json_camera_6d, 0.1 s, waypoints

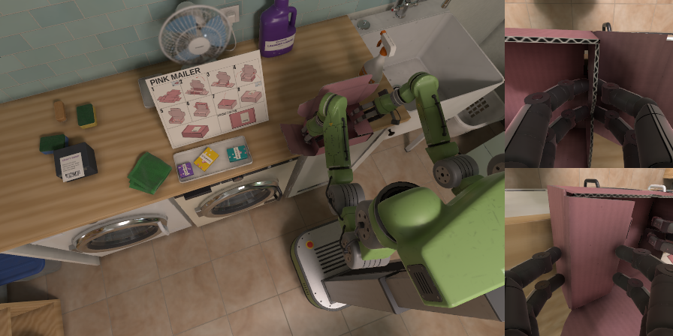R 440 -205 1212, -55 31 78, -78 13 -61, 61, tips 18 -38 147, 18 38 146, -18 37 147, -18 -39 147. L 240 -126 1227, -11 32 94, -95 25 -19, 0, tips 19 8 145, 18 -6 146, -18 -5 145, -18 9 145. Base. Camera 2021, 2 -36 -93
{"right": {"position": [0.440, -0.205, 1.212], "rotation": [0.288, 0.943, -0.168, -0.782, 0.130, -0.609], "gripper": 0.061, "thumb": [0.018, -0.038, 0.147], "index": [0.018, 0.038, 0.146], "middle": [-0.018, 0.037, 0.147], "ring": [-0.018, -0.039, 0.147]}, "left": {"position": [0.240, -0.126, 1.227], "rotation": [0.298, 0.915, -0.272, -0.949, 0.251, -0.193], "gripper": 0.000, "thumb": [0.019, 0.008, 0.145], "index": [0.018, -0.006, 0.146], "middle": [-0.018, -0.005, 0.145], "ring": [-0.018, 0.009, 0.145]}, "base": [0.000, 0.000, 0.000]}

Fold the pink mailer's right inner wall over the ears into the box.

{"right": {"position": [0.433, -0.202, 1.218], "rotation": [0.281, 0.949, -0.145, -0.891, 0.202, -0.406], "gripper": 0.061, "thumb": [0.018, -0.038, 0.146], "index": [0.018, 0.039, 0.147], "middle": [-0.018, 0.037, 0.147], "ring": [-0.018, -0.038, 0.147]}, "left": {"position": [0.239, -0.122, 1.233], "rotation": [0.306, 0.912, -0.274, -0.945, 0.257, -0.204], "gripper": 0.000, "thumb": [0.019, -0.002, 0.141], "index": [0.016, 0.004, 0.141], "middle": [-0.020, 0.008, 0.140], "ring": [-0.020, -0.004, 0.140]}, "base": [0.000, 0.000, 0.000]}
